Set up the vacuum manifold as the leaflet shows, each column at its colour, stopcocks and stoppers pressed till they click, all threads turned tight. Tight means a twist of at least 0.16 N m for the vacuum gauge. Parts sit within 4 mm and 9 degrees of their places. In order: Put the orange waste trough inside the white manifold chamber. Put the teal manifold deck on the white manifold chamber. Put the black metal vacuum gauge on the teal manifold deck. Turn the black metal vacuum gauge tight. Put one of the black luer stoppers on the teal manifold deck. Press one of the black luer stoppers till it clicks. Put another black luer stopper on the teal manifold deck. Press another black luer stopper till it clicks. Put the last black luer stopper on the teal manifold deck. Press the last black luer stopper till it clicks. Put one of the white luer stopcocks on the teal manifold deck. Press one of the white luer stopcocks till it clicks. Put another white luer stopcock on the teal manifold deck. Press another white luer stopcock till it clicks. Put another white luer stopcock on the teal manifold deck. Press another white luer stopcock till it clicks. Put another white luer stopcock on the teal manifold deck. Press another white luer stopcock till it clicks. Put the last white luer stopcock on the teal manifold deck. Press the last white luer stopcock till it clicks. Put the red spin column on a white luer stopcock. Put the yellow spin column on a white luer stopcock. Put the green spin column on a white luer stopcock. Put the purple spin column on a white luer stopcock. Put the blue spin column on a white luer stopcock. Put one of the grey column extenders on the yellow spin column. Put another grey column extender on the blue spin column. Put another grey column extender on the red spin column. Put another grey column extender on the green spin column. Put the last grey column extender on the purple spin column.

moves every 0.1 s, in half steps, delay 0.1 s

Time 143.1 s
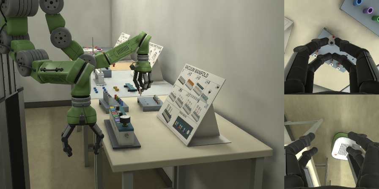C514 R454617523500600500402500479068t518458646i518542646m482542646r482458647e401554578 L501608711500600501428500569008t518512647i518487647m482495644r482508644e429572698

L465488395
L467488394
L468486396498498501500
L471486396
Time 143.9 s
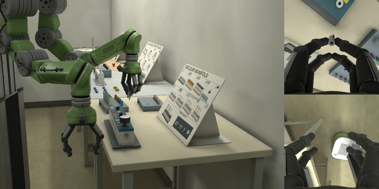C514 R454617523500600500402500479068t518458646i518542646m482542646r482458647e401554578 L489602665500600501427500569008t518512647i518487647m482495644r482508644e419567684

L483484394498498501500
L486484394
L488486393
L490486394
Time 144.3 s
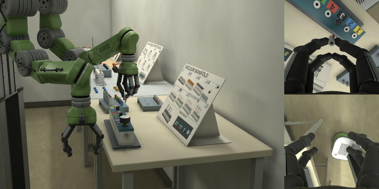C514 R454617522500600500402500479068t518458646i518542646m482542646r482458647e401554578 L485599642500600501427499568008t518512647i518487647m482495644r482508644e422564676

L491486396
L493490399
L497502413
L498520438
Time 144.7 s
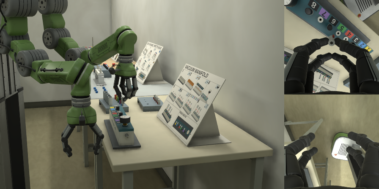C514 R454617522500600500402500479068t518458646i518542646m482542646r482458647e401554578 L484597619500600501427499568008t518512647i518487647m482495644r482508644e428561663

L498526466
L498520489497498499500
L500510500
L499506505
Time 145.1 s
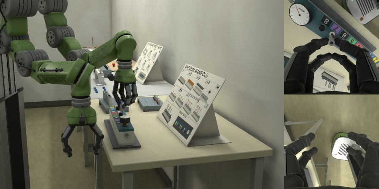C514 R454617522500600500402500479068t518458646i518542646m482542646r482458647e401554578 L484601609500600501426499568008t518512647i518487647m482495644r482508644e430563658

L499502503
hold
hold
hold
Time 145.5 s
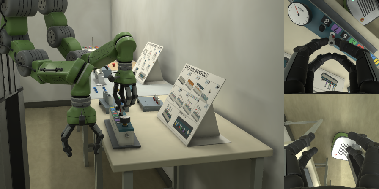C514 R454617523500600500402500479068t518458646i518542646m482542646r482458647e401554578 L484602609500600500426500567008t518512647i518487647m482495644r482508644e430564658

L498498504
L498500504500504500500
L498502504500512500500
L499502503500518500500
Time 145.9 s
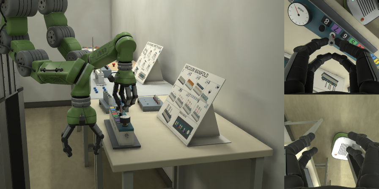C514 R454617522500600500402500479068t518458646i518542646m482542646r482458647e401554578 L484603609500600500427500568008t518512647i518487647m482495644r482508644e430564658

L500502500499520498500
L500506500499516498500
L499512503
L498514504
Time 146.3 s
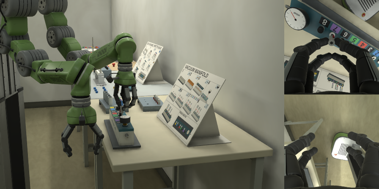C514 R454617522500600500402500479068t518458646i518542646m482542646r482458647e401554578 L484604609500600500436500577008t518512647i518487647m482495644r482508644e429564658

L498512504t500492497i500510497
L497510502
L498508501
L498510501
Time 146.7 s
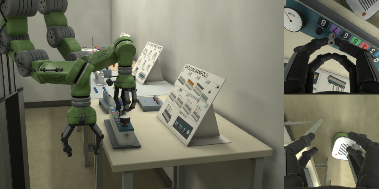C514 R454617522500600500402500479068t518458646i518542646m482542646r482458647e401554578 L484607609500600500437500577008t519511647i518487647m482495644r482508644e429565659

L497514502
L498510504
L499504503
hold
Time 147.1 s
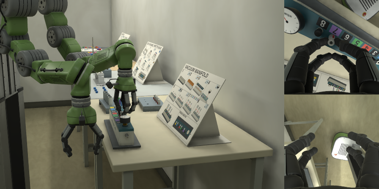C514 R454617522500600500402500479068t518458646i518542646m482542646r482458647e401554578 L484609609500600500437500577008t519511647i518487647m482495644r482508644e429566659

hold
L497500502500496500500
L497500502500490500500
L498500504500488500500
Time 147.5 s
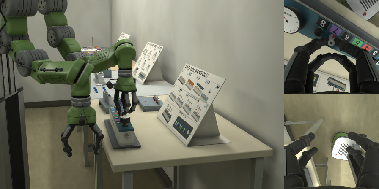C514 R454617522500600500402500479068t518458646i518542646m482542646r482458647e401554578 L484609609500600500436500577008t519511647i518487647m482495644r482508644e429566659

L498500504500490500500
hold
hold
Lt500495498i500508497m500502499r500498499
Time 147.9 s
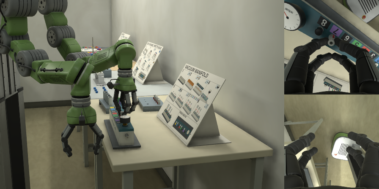C514 R454617522500600500402500479068t518458646i518542646m482542646r482458647e401554578 L484609609500600500431500572008t519511647i518487647m482495644r482508644e429566659

Lt500498499i500503499m500501500r500499500
Lt500501500i500499500m500499500r500501500
Lt500501500i500498500m500499500
Lt500502500i500498500m500498500r500502500
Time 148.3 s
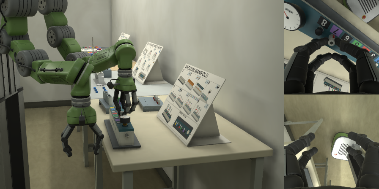C514 R454617522500600500402500479068t518458646i518542646m482542646r482458647e401554578 L484609609500600500431500572010t519512647i518487647m482494644r482508644e429566659

Lt500502500i500497500m500497500r500503500
Lt500506500i500495500m500493501r500507501
Lt500506500m500491502r500508502
Lm500491502
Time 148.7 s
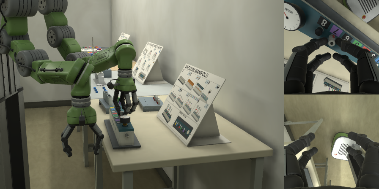C514 R454617522500600500402500479068t518458646i518542646m482542646r482458647e401554578 L484610609500600500431500572016t519515647i518483647m482491644r482511645e428566659

Lm500493501r500505501
L497496502m500496501
L497486502
L499474503i500500499
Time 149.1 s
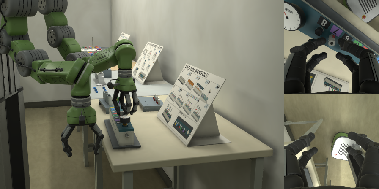C514 R454617522500600500402500479068t518458646i518542646m482542646r482458647e401554578 L484609609500600500431500572023t519520647i518481647m482482646r482518646e428566659

L502472499m500499500
L504476495
L511484487
L518494483
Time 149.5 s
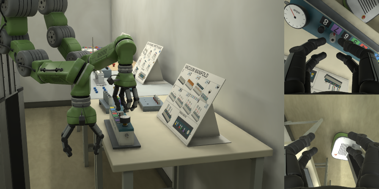C514 R454617522500600500402500479068t518458646i518542646m482542646r482458647e401554578 L485605608500600500431500572023t519520647i518481646m482481646r482519646e430564658

L513502487
L502508496
L498510501
L498512504
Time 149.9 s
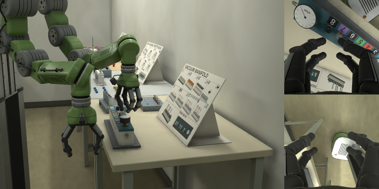C514 R454617522500600500402500479068t518458646i518542646m482542646r482458647e401554578 L488605605500600500431500572023t519520647i518481646m482481646r482519646e432562656

L496518505
L496526505
L498532504t500501501
L498536504
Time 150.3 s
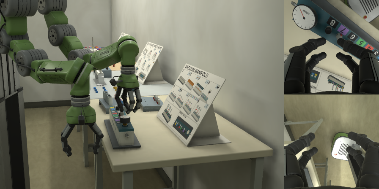C514 R454616523500600500402500479068t518458646i518542646m482542646r482458647e401554578 L487606605500600499431501572022t518519645i518481646m482481646r482519646e432562656

L497540507t500501502
L497542507
Lt501502504
hold
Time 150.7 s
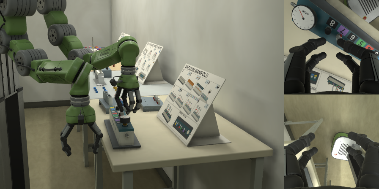C514 R453616523500600500402500479068t518458646i518542646m482542646r482458647e401554578 L487606605499600499431500572021t518518644i518481646m482481646r482519646e433562656

Lt501503505
Lt501503505
L499540505t501504505
L499530505t502504505
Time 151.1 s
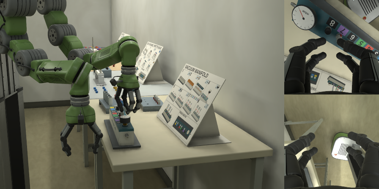C514 R453616523500600500402500479068t518458646i518542646m482542646r482458647e401554578 L487606605498600499431500573021t518518645i518481646m482481646r482519646e433562655

L499516505
L498494504
L498472508t501505503
L502456527500498496500
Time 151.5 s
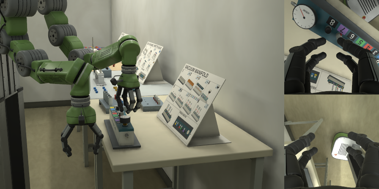C514 R454617522500600500402500479068t518458646i518542646m482542646r482458647e401554578 L487605606498600500431499573023t519520649i518481646m482481646r482519646e433562655

L507456554t499499498
L513478583499496498500t499497497
L521498602
L526510610500496500500
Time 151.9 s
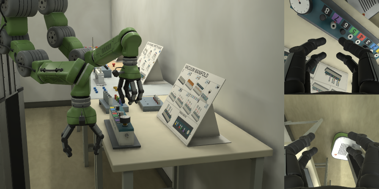C514 R454617522500600500402500479068t518458646i518542646m482542646r482458647e401554578 L490598616500600499430501571024t519521648i518481646m482481646r482519646e432562661

L528512609501496502500
L528512609503496501500
L525510608502496499500
L523508609502496499500
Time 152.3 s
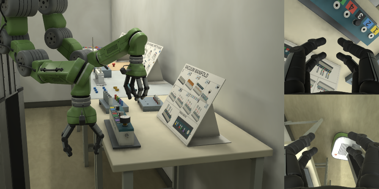C514 R454617523500600500402500479068t518458646i518542646m482542646r482458647e401554578 L496600639500600499428500569023t519519647i518481646m482481646r482519646e431565672

L524508611
L526510610500496500500
L526512610
L525510608502496499500
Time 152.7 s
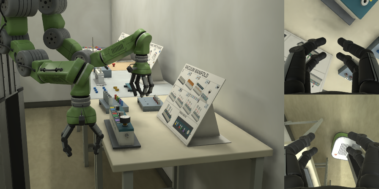C514 R454617522500600500402500479068t518458646i518542646m482542646r482458647e401554578 L501602663500600499426501567023t519519647i518481646m482481646r482519646e431566682

L525508608502496499500
L525510608503496501500
L525510608503496501500
L525508608502496499500
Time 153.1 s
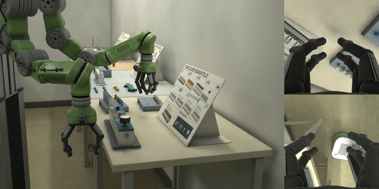C514 R454617523500600500402500479068t518458646i518542646m482542646r482458647e401554578 L507605686499600499424500565023t519519647i518481646m482481646r482519646e434566690

L525508608501496497500
L526510610502496499500
L525510608500496500500
L525508608500496500500
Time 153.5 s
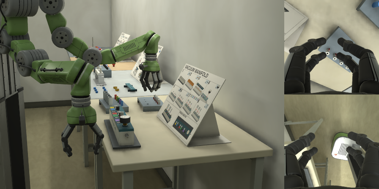C514 R454617523500600500402500479068t518458646i518542646m482542646r482458647e401554578 L513607710500600500422500563023t519519647i518481646m482481646r482519646e439564699

L525508608502496499500
L525508604501496497500
L522512599501496497500
L516524577
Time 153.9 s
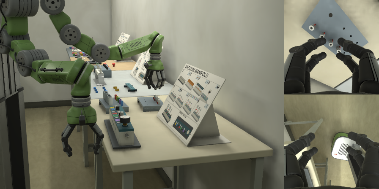C514 R454617523500600500402500479068t518458646i518542646m482542646r482458647e401554578 L518609733499600499421500561023t519519647i518481646m482481646r482519646e446559710

L512532551502498499500
L504530523
L500520504
L498510497
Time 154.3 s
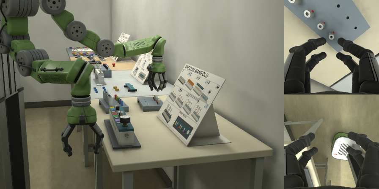C514 R454616523500600500402500479068t518458646i518542646m482542646r482458647e401554578 L521615746499600499420500560023t519519647i518481646m482481646r482519646e450555716

hold
hold
hold
L497510499
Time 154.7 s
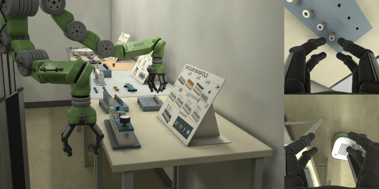C514 R454617523500600500402500479068t518458646i518542646m482542646r482458647e401554578 L521617745500600499420500560023t519519647i518481646m482481646r482519646e450555716

L497520499
L497524499
L498522501
L498516501
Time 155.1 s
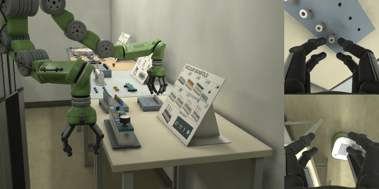C514 R454616523500600500402500479068t518458646i518542646m482542646r482458647e401554578 L521621745499600499420500560023t519519647i518481646m482481646r482519646e450555716

L497512499
hold
hold
hold
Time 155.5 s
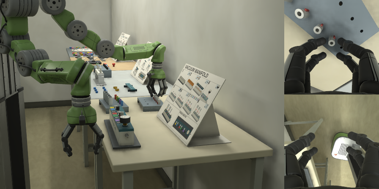C514 R454616523500600500402500479068t518458646i518542646m482542646r482458647e401554578 L521624745500600499420500560023t519519647i518481646m482481646r482519646e450556716

hold
Lt500494499i500504500m500505500r500496500
hold
Lt500494499i500504500
Lt500495500i500504500m500505500r500496500
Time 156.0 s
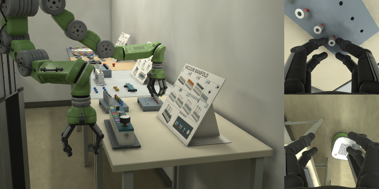C514 R454617523500600500402500479068t518458646i518542646m482542646r482458647e401554578 L521624745500600499420500560015t519515646i518484646m482484647r482516646e450556716

Li500504500m500505500r500496500
Li500505500r500496500
Lt500499500i500501500m500501500r500500501
Lt500496498i500506497m500504498r500496498
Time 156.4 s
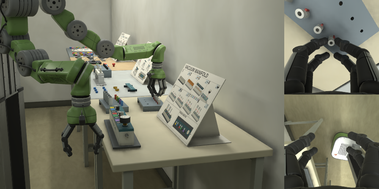C514 R454617523500600500402500479068t518458646i518542646m482542646r482458647e401554578 L521624745500600499420500560011t519512647i518486647m482489647r482512646e450556716

Lt500493497i500509496m500508497r500493497
Lm500507497
L498496501t500493497i500509497m500506498r500495498
L497488499
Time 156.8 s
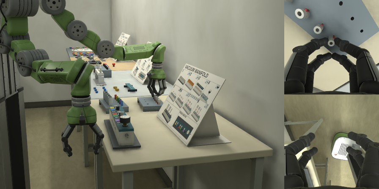C514 R454617523500600500402500479068t518458646i518542646m482542646r482458647e401554578 L521624745500600499420500560009t519511646i518486646m482494644r482508644e450556716

L497478499
L497470499t500494498i500508497m500501499r500498499
L495460491t500496499i500505498m500499500r500501500
L491446477
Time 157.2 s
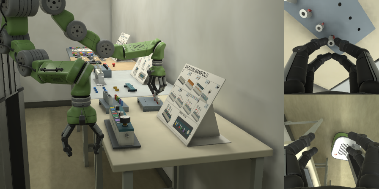C514 R454617523500600500402500479068t518458646i518542646m482542646r482458647e401554578 L521619745500600500420500560009t519511646i518486646m482494644r482508644e450556716

L481446453
L472456426i500506498
L464470405t500495498i500507498m500501500r500498500
L462480397i500508497m500502499
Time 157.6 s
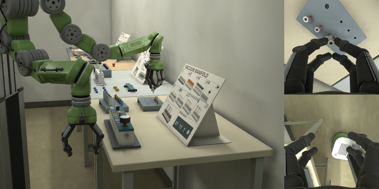C514 R454616523500600500402500479068t518458646i518542646m482542646r482458647e401554578 L517609734501600500420501560009t519511647i518486646m482493645r482509644e446559710

L461486395500498500500t500494498i500509497m500503499r500496499
L461490395t500493497i500510496m500504498r500496498
L461490395
L461488395499500503500
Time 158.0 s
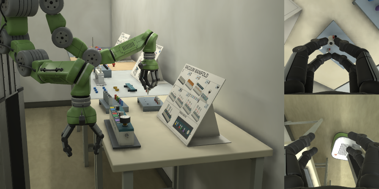C514 R454617523500600500402500479068t518458646i518542646m482542646r482458647e401554578 L509606711501600500419501559009t519511647i518486646m482494644r482507644e437566700

L461488395i500510497r500497499
L461490395
L461490395498498501500
L462488397
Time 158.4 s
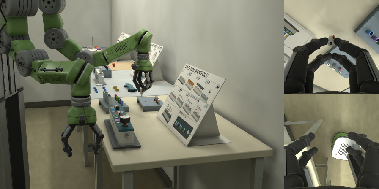C514 R454617523500600500402500479068t518458646i518542646m482542646r482458647e401554578 L502603689501600501419500558009t519511646i518486647m482494644r482507644e430568691

L462488397
L462488397
L460488398
L460488398
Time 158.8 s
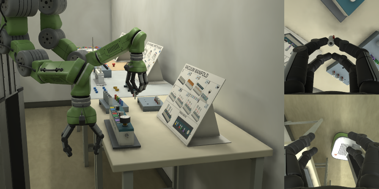C514 R454617523500600500402500479068t518458646i518542646m482542646r482458647e401554578 L494601666501600501418500558009t519511646i518486647m482494644r482507644e424567684

L461488400498498501500
L463488399t500494498i500509497m500502500r500498500
L461488400i500510496m500503499r500497499
L462488401
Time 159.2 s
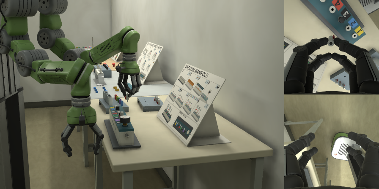C514 R454617522500600500402500479068t518458646i518542646m482542646r482458647e401554578 L486598643500600501418500557009t519511647i518486647m482494644r482508645e422564677

L469498416t500493497
L476518437
L486524464
L493518488t500494498i500508497m500502499r500498499
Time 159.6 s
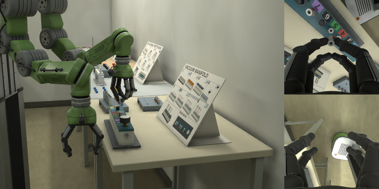C514 R454617522500600500402500479068t518458646i518542646m482542646r482458647e401554578 L480600627500600501418500557008t519511647i518486646m482494644r482507645e422564670

L496510500t500495498r500499500
L498506504t500496498i500505498m500499500r500501500
hold
hold
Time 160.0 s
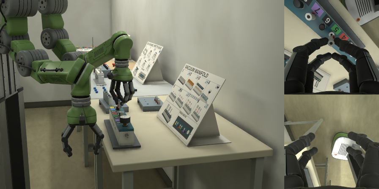C514 R454617523500600500402500479068t518458646i518542646m482542646r482458647e401554578 L480603626500600500418500557009t519511647i518486647m482493645r482508645e422567669

Li500506498
hold
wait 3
L499500505
hold
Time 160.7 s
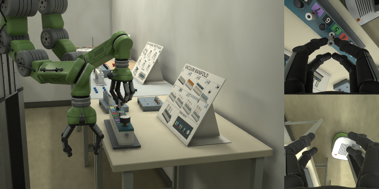C514 R454617522500600500402500479068t518458646i518542646m482542646r482458647e401554578 L480602626500600500418500557009t519511646i518486647m482493645r482508645e422567669

L498498504
hold
hold
L498508501500510500500
L498516501500520500500
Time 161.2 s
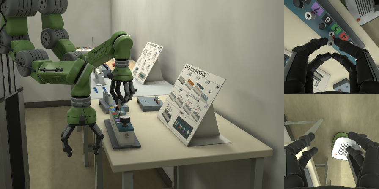C514 R454617522500600500402500479068t518458646i518542646m482542646r482458647e401554578 L480603626500600500418500558009t519511646i518486647m482493645r482508645e422567670

L498516501500516500500e498502501
L498512501e498500501
L497512502e500504500
L497512502e500506500
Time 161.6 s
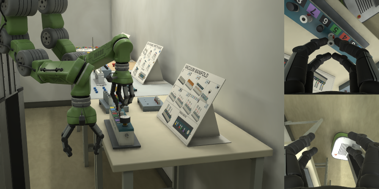C514 R454617522500600500402500479068t518458646i518542646m482542646r482458647e401554578 L480606626500600500424500565009t519511646i518486647m482493645r482508645e422567670

L499512503e499504503
L499514503
hold
L498502501
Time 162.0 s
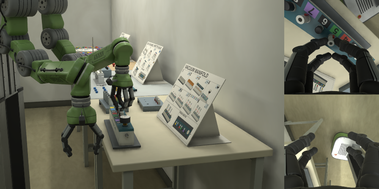C514 R454617522500600500402500479068t518458646i518542646m482542646r482458647e401554578 L480609626500600500424500565009t519511646i518486647m482493645r482508645e421569670

hold
hold
Lt500497499i500505498
Lt500499500i500502500
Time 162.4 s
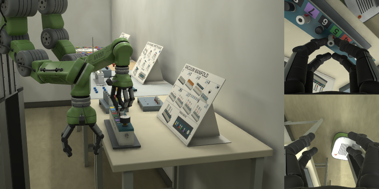C514 R454617522500600500402500479068t518458646i518542646m482542646r482458647e401554578 L480609626500600500424500565009t519511646i518486647m482493645r482508645e421569670

Lt500501500i500499500m500499500r500501500
Lt500501500i500498500m500498500r500502500
Lt500502500i500498500m500497500r500503500
Lt500503500i500497500m500497500r500503500
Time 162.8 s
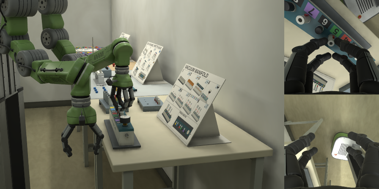C514 R454617522500600500402500479068t518458646i518542646m482542646r482458647e401554578 L480609626500600500424500565012t519512647i518484647m482492645r482509645e421569670

Lt500506500i500495500m500493501r500506501
Li500496500m500492501r500507501
Lt500504500i500498500m500492502
Lr500505501
